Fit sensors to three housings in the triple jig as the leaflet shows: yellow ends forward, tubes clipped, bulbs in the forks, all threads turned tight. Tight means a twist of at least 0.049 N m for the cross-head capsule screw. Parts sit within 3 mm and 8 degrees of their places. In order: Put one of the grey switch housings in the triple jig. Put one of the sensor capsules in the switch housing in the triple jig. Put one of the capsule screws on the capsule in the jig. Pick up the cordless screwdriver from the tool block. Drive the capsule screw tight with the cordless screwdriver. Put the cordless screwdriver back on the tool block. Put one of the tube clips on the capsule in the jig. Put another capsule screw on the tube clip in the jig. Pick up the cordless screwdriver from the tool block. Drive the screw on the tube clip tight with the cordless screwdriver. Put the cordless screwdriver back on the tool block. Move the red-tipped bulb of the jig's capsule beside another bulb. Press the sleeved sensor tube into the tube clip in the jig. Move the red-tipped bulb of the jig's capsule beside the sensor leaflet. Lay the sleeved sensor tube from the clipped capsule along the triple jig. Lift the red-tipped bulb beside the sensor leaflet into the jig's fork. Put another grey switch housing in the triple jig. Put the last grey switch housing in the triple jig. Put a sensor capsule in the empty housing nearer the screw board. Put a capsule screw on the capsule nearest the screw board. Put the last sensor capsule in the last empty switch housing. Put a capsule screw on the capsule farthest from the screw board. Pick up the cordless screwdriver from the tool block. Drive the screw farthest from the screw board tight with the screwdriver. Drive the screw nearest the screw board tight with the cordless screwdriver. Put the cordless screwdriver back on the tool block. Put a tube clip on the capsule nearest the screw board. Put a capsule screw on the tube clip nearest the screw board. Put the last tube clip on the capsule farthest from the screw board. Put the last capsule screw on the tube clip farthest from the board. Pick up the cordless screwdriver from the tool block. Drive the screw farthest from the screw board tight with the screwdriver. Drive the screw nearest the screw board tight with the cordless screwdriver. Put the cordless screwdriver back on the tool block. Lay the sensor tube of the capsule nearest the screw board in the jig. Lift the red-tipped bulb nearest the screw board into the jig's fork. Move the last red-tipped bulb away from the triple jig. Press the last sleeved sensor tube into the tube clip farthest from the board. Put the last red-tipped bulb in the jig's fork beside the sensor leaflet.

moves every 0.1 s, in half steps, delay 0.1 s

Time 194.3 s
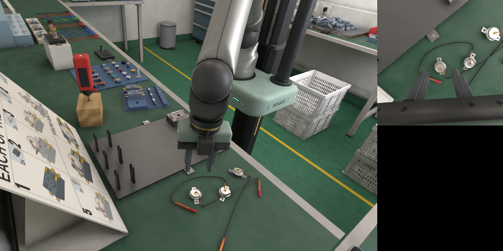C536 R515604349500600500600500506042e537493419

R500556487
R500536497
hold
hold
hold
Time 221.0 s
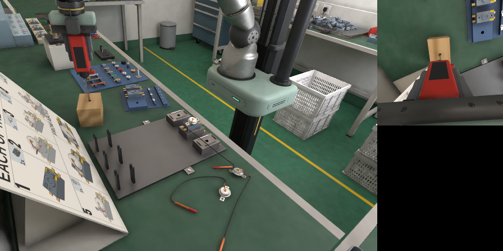C536 R426568423500600500597500526042e505484459

R579482486500512500500
R598496483500512500500
R601502483500512500500
R601504483500514500500
R601504483502514499500
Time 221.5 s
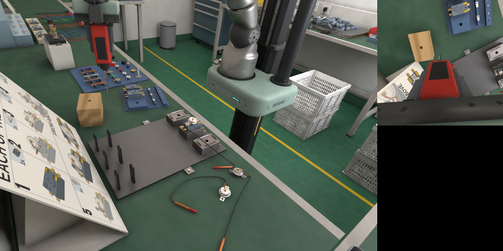C536 R446562420499600500599501517042e521474462

R599504485500514497500
R599506485499514498500
R601504483500512500500
R601504483500512500500
R601504483500514500500
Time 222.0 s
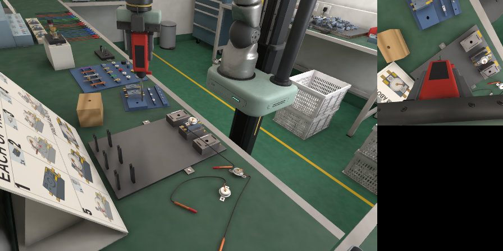C536 R474564416499600500600501503042e538467467

R601504483500514500500
R598504483500512500500
R599504485500512497500
R599504485500512497500
R589506485500512500500
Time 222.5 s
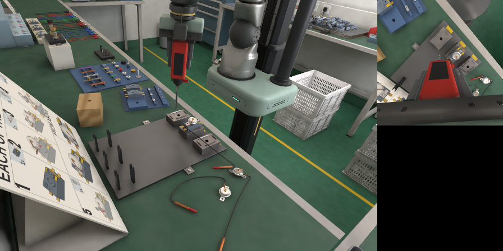C536 R502566411499600500600501491042e551463474

R562516490500508500500
R532524494500504500500
R510516497
hold
R501498502
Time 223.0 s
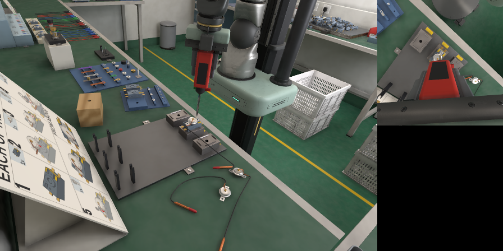C536 R517570409499600500599501484042e555463475

hold
R500498500
hold
hold
R497498500
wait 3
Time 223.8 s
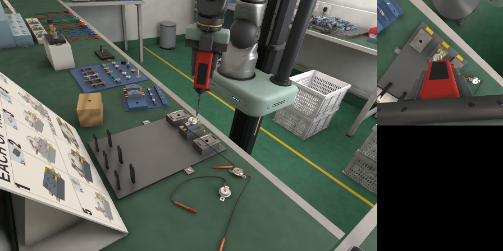C536 R517570409499600500599501484042e555463475

R503506500
R506514501
R504518502
R501514502
R500512500
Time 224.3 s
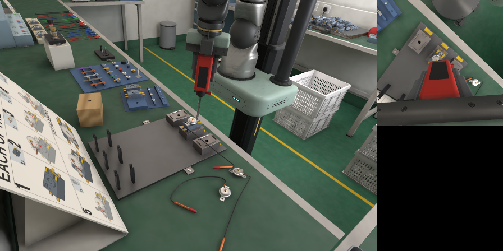C536 R517573409499600500599501484042e554463474

hold
R500514500
hold
hold
hold
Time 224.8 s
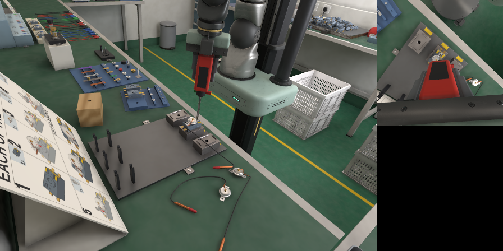C536 R518573409499600500599501484042e554463474

R500514500
hold
R500514500
hold
R500514500
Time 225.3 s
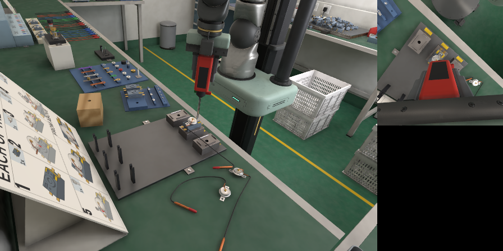C536 R518573409499600500599501484042e554463474

hold
R500514500
hold
hold
hold
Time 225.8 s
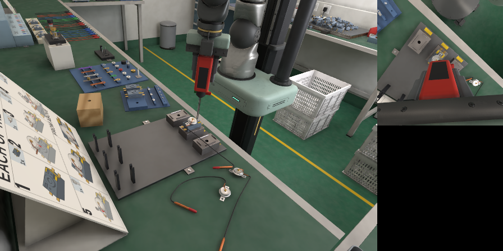C536 R517574409499600500599501484042e554463474

hold
hold
hold
hold
hold
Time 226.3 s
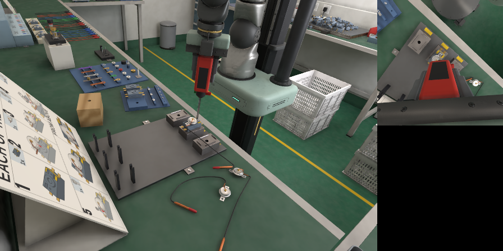C536 R517574409499600500599501484042e554463474

hold
hold
hold
hold
hold
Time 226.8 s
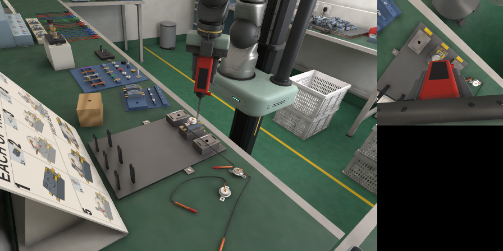C536 R518574409499600500599501484042e553463474

hold
hold
hold
hold
hold
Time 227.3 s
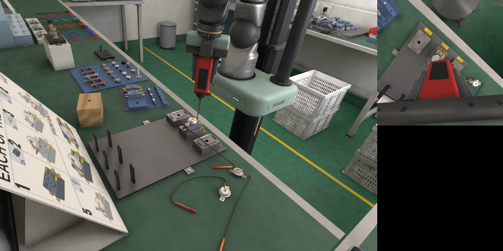C536 R517574409499600500599501484042e553463474

hold
hold
hold
hold
hold
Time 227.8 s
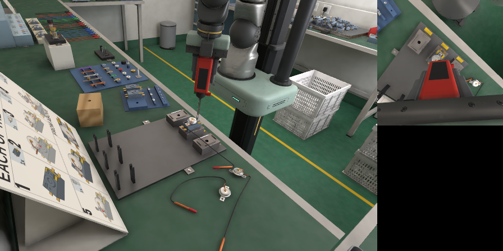C536 R517574409499600500599501485042e553463474

hold
hold
hold
R498508501
hold
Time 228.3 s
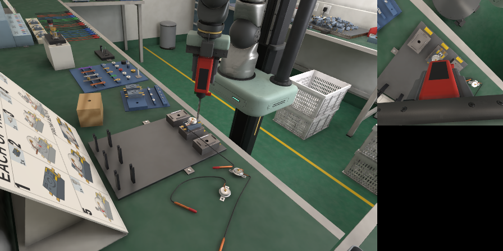C536 R518574409499600500599501487042e553463474

hold
R498504501500496500500
R498498501500484500500
R500496500500474500500
R500496500500470500500
R500494500500468500500
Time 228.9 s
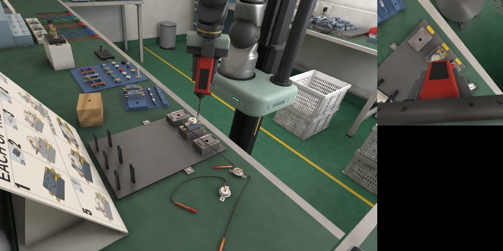C536 R517574409499600500600501500042e553463474

R500492500500468500500
R500492500500474500500
R500490500500484500500
R500484500
R497478500
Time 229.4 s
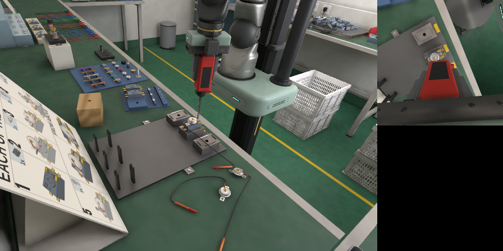C536 R517573409499600500597501525042e554463475

R484472503
R465470505
R434480511
R405492514
R392496517
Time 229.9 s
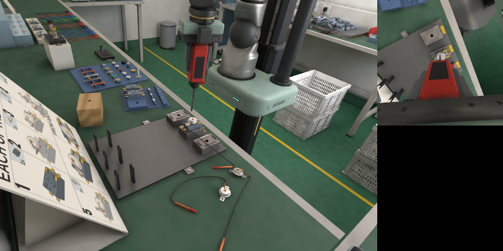C536 R509566410499600500597501525042e554463475

R390494519
R390494519
R392496517
R392496517
R392496517
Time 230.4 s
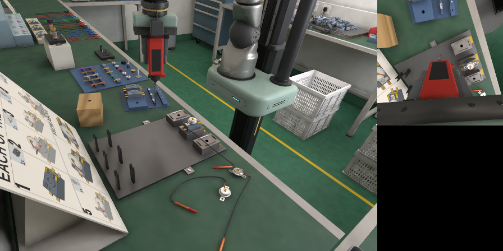C536 R479565415500600500597500525042e540466468

R392496517
R392494517499500498500
R392494517
R392496517
R393496519
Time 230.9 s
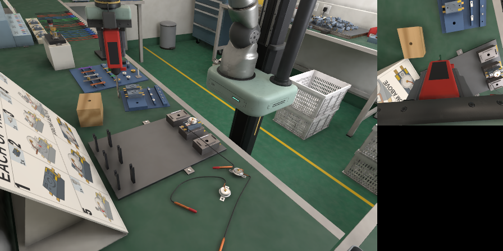C536 R449564420501600500597499525042e522474461

R399498517
R428510511
R461520506
R486514502
R496504501
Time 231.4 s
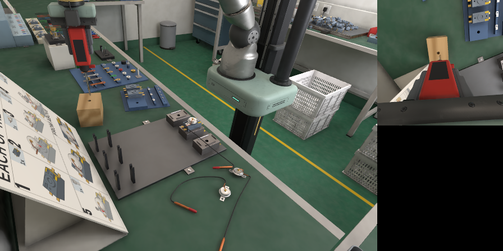C536 R426567423501600500597499525042e506484458

hold
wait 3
R503498500
hold
hold
hold
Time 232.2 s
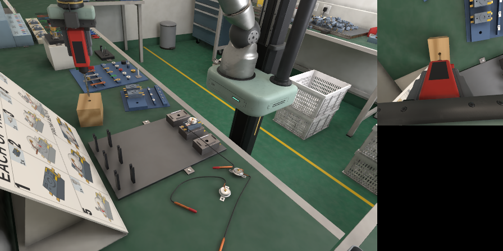C536 R426567423500600500597500525042e506484458

R500508500
R499516498
R499522498
R499522498e497504490
R500530500e497506490
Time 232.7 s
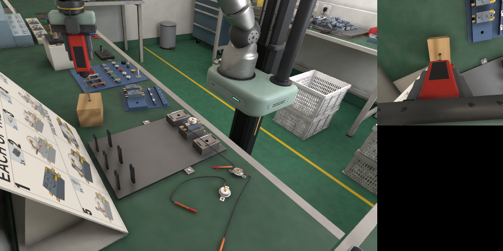C536 R426571423500600500597500525042e505485458

R500538500
R500544500
R500546500
R501542502
R500532500
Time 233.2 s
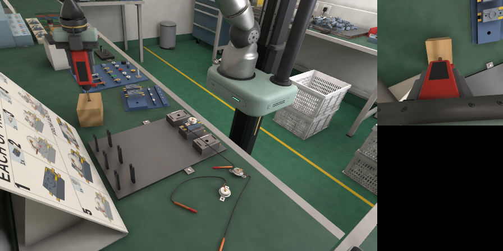C536 R426583423500600500597500525042e502488456

R500516500
hold
hold
hold
R500500500500500500520
hold
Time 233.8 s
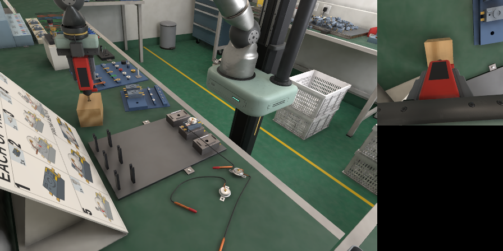C536 R426587423500600500597500525042e501489455

hold
hold
R503488500
R503466500
R500442500
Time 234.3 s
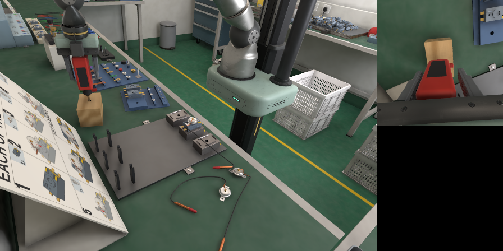C536 R426586423500600500597500525062e501489455

R497424500
R500416500
R500410500
R503428513500506500500
R510462534500518500500
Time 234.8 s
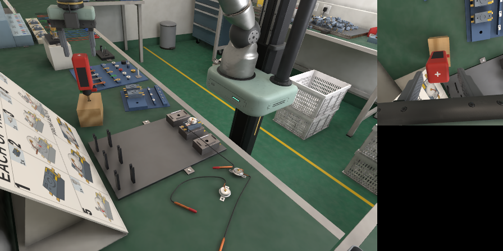C536 R426565423500600500597500525062e506484458

R515498552500528500500
R517526561500532500500
R519542560500534500500
R523546556500536500500
R527544548500536500460
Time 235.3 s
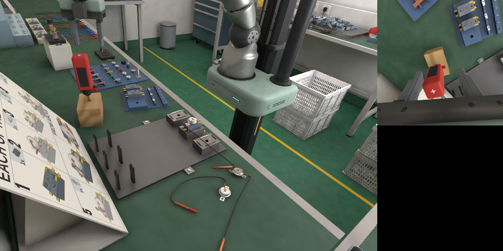C536 R430565437500600500600500500062e512478463

R532544541502536499460
R536546530502534499460
R541546521500534500489
R547544513500536500500
R550542507500536500500
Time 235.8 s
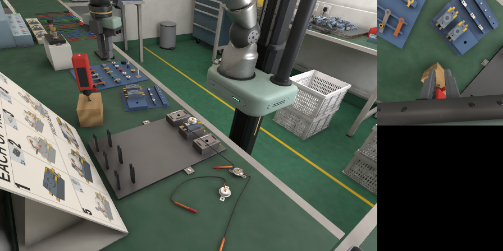C536 R439578447500600500594500466015e516475465

R551544505500534500500
R551546505500534500500
R551544505500536500500
R551544505500536500500
R551546505502534499500
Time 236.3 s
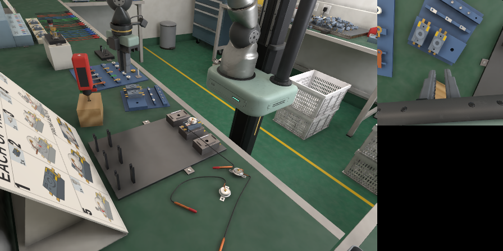C536 R453591448499600500577500436015e521473464

R551546505502534499500
R552544503499536498500
R551544505500536500500e506502482
R551546505500534500500e502506477
R549550503500534500500
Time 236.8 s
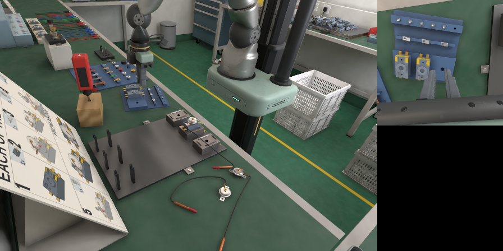C536 R467603450500600500551500414015e522474460

R538548505500526500500
R520546502500514500500
R508534501
R502516499
hold
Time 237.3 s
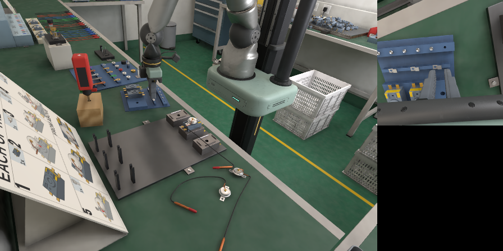C536 R475616451500600500533500406015e518477456

hold
hold
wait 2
R498500501
hold
hold
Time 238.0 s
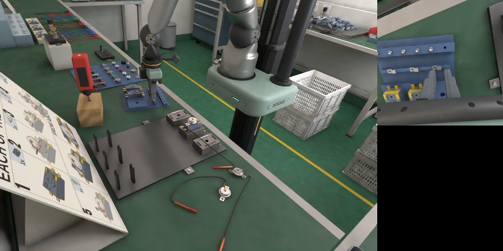C536 R475616451500600500533500406015e517477456

hold
R500506500
R498514501
R498516501
R500512500
R500508500
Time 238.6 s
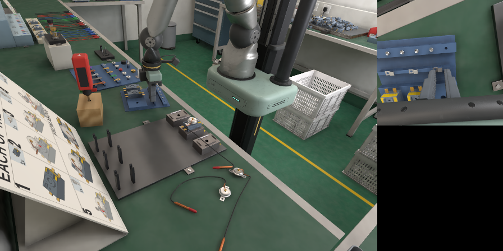C536 R475619451500600500533500406015e515479455

R500506500
hold
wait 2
R500500500500500500495
hold
hold
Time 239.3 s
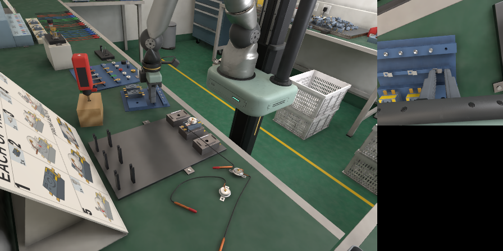C536 R475620451500600500534500406013e514479455

R500500500500500500497
hold
hold
hold
R500500500500500500497
R500500500500500500505
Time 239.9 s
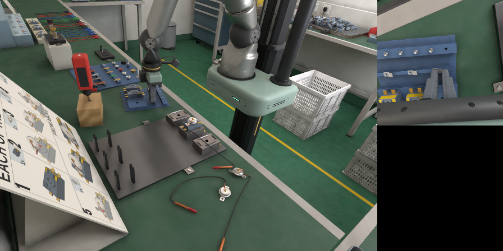C536 R475620451500600500534500406007e514479455

hold
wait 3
R500480500
R502456499
R508432488500498500500
R515424474500496500500
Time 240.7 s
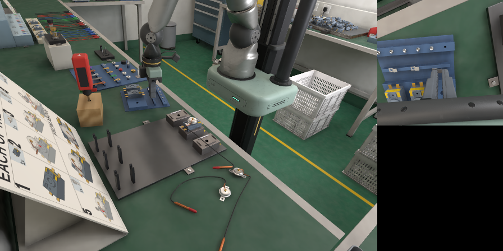C536 R475613450500600500534500406007e518477456

R533446449500492500500
R546476425502488499500
R553492414502488499500
R555496413500488500500
R556496411499486498500
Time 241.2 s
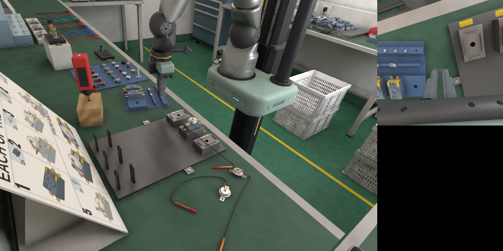C536 R487603433500600501542501409007e534471456

R556494411499486498500
R555494413500486500500
R553496414500486500500
R552502415498488501500
R546510425497490500500
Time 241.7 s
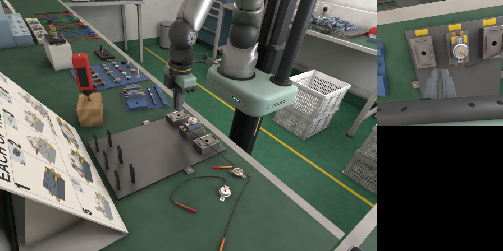C536 R502602409500600501554501416007e541471448

R530526452499492498500
R512534480
R503524497
R501508502
hold
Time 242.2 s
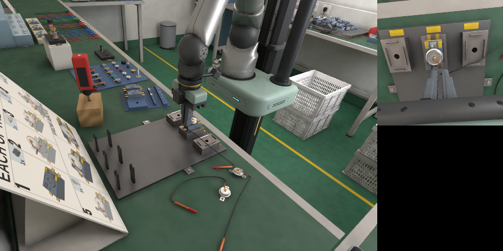C536 R508608400500600500557500418007e542475440

hold
R500506500500502500500
R503512500
R504510502
R504504502
hold
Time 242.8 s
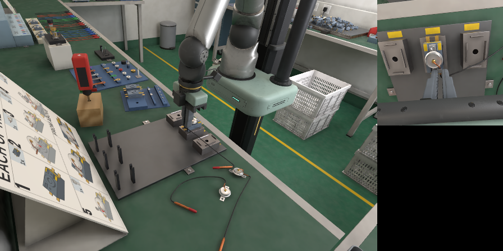C536 R508609400500600500557500418007e541476439

hold
hold
R500500500500500500510
R500500500500500500506
hold
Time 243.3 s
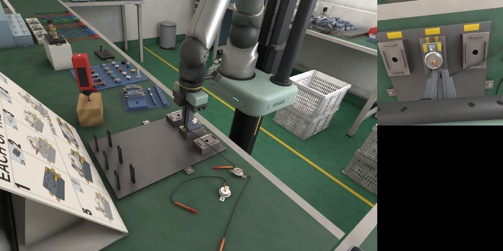C536 R508609400500600500557500418017e541476439

hold
R500498500
R500482500
R498464507500502500500
R484464534500506500500
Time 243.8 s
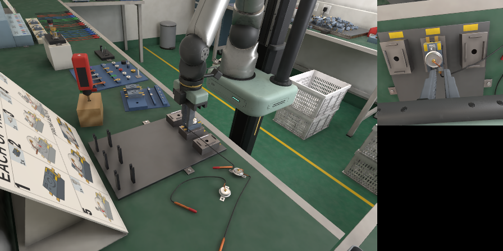C536 R508608400500600500557500418013e542475440

R471476566500508500500
R463488586500510500500
R459496594500512500500
R459500597502514499500
R459500597500514500503
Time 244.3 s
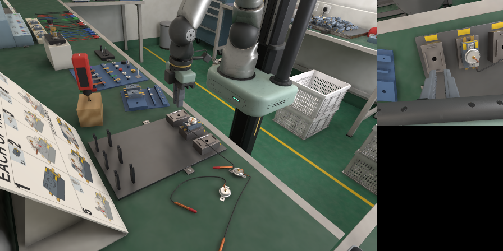C536 R500602418500600500550500413013e541470453

R457502596500512500500
R457502596501512502500
R459504594503512500500e483500520
R461512590502512499500e473504512
R468538574500510500500
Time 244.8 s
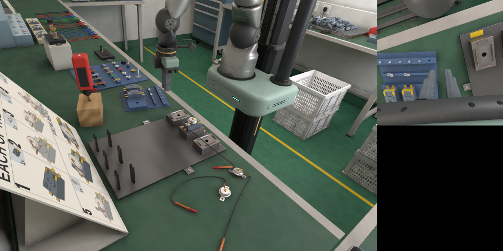C536 R487603447500600500538500407016e536468462

R477560553501508502500
R489560527
R496548508
R500526500
hold
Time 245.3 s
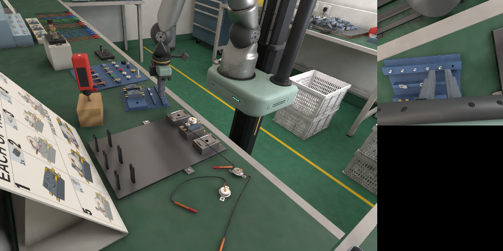C536 R483616457500600500533500406016e521474459

hold
hold
R500512500
R500522500
R500518500
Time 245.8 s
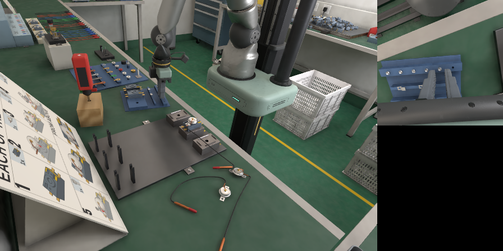C536 R483618457500600500533500406016e519476459

hold
R500502500
R498500501499500498494
hold
R500500500500500500497
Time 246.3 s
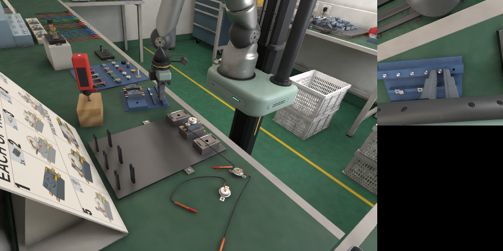C536 R483620457500600500533500406010e516477459

R502500499500500500497
R500500500500500500497
hold
hold
hold
R500484500
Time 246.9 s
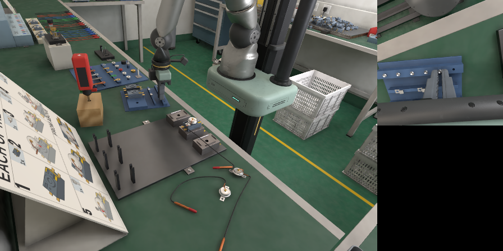C536 R483620457500600500533500406006e516477459

R500462500
R503438497
R505424488500498500500
R518436459500494500500
R531458427500490500500
